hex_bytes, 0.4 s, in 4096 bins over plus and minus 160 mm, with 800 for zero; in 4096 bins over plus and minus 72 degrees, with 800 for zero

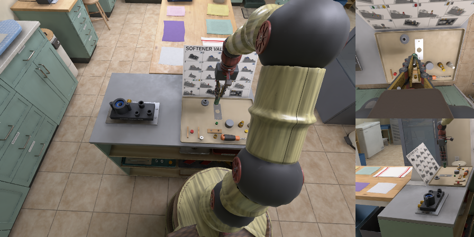R 214 684 560, 1 100 0, 100 -1 -4, 9. Camera 862, 0 86 52, 100 0 0

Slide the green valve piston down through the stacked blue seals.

7B82AE748800800800F2A
